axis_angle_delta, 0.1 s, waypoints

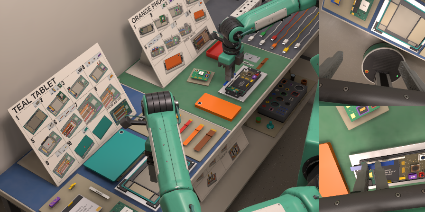R 471 -392 58, 0 0 -100, -27 -96 0, 13. L 511 246 227, 0 0 -100, 0 -100 0, 110. Base. Camera 137 1173 1318, 28 -70 -66, -94 -34 -4

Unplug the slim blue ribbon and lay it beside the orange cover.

right position: 4.0 3.6 0.0; rotation: -0.63 -0.76 -0.15 0.3; gripper: 0.0
left position: 0.0 0.1 0.0; rotation: -0.96 -0.27 -0.02 0.1
base: 0.0 0.0 0.0
